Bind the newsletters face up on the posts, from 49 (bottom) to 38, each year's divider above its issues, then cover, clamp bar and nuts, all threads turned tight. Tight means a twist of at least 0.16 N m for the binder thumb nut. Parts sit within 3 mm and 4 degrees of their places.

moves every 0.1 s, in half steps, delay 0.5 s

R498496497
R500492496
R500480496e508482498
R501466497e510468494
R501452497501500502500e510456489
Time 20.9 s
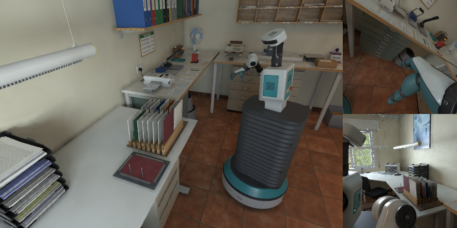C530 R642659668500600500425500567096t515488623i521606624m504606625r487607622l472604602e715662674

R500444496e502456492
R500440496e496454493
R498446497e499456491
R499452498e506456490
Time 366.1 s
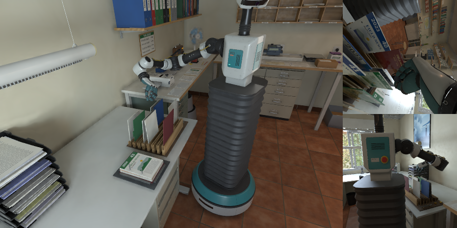C530 R457633528483582445595498468014t515532624i521561625m503562625r487561622l472563609e500599611

R514508496
R519502493
R521498492
R518498494
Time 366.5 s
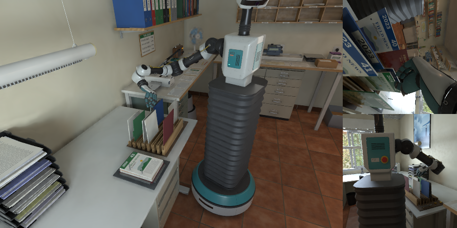C530 R456645528489581443596493471014t515532624i521561625m503562625r487561622l472563609e502607605

R511496496
R502500499
R497504502
R492512502
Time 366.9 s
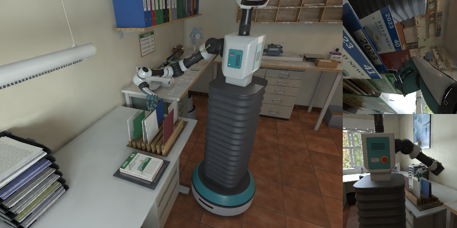C530 R458648528489582443596493471014t515532624i521561625m503562625r487561622l472563609e503608605

R494518501
R496526500
R498528501
R499524503
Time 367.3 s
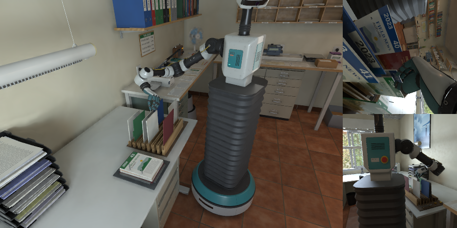C530 R460649527489582443596493471014t515532624i521561625m503562625r487561622l472563609e504609606

R500520500
R498512501
R500506500m501500500
hold
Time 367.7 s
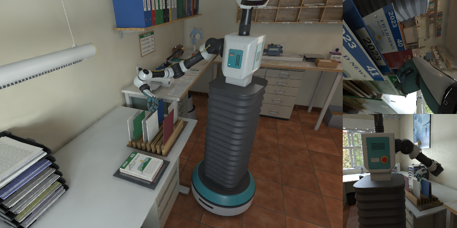C530 R459652527489581443596493471014t515532624i521561625m503562625r487561622l472563609e504610604

hold
hold
Rt500504500i500496500m500496500r500494500l500496500
hold
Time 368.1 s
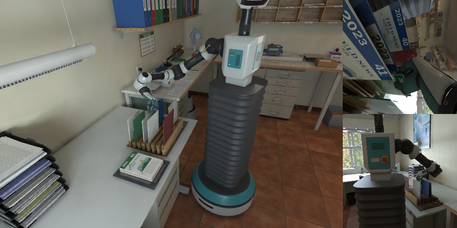C530 R458657528489581443596493471014t515532624i521561625m503561625r487561622l472563609e505612602

Ri500496500m500496500r500494500l500495500
R502498499t500503500i500496500m500496500r501494500l500495500
Rt500503500i500496500m500496500
Rt500503500i500495500m500496500l500495500
Rt499500500i500499500m500501500r500498499l500496500
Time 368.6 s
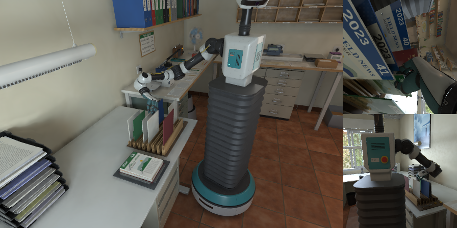C530 R458657528489582443596493471010t515534624i521559625m504559625r487559622l472561609e505613602

Rt501513495i499494497m500498498r500497498
Rt503526488i499488494m500494496r500495498
Rt505534483i498483492m500492496r501495498
R504492500t504532484
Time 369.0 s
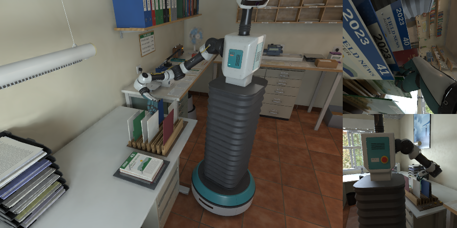C530 R458658528489582443596493471002t515536624i521554625m504554625r488553622l472556609e505613601

R504486500i496483492m501492497r501494497l500499500
R503474501501498502500m501492496
R502456499502496503500t502532483i493483491
R502432499502496508500
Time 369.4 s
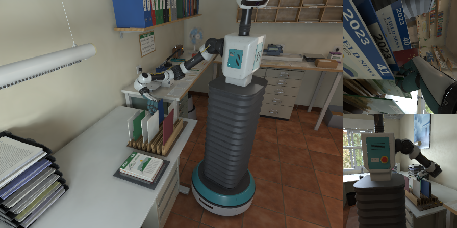C530 R458658528489582443596493471000t515539623i522553625m504553624r487552622l472552609e505613601

R503410498502494511500
R505392497503492512500
R505380497502492511500
R507370496502496508500t502530484i496480490
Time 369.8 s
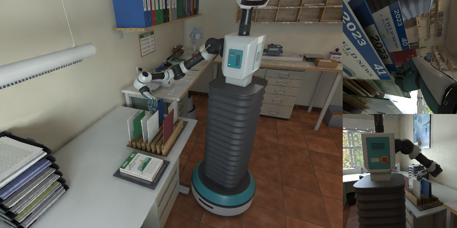C530 R458655528489582444596494472000t517539623i523553625m504552624r487552622l472551609e505612602

R507362496500498504500
R510362497499498503500
R510366497
R517374493499500498500
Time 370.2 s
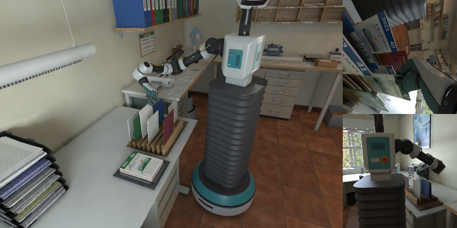C530 R458637527485582445597501476000t517540623i523553625m504552624r487551621l472551609e501605606

R528388484499502494500
R547408473498502485500
R564426460497504476500
R584448453497506467500
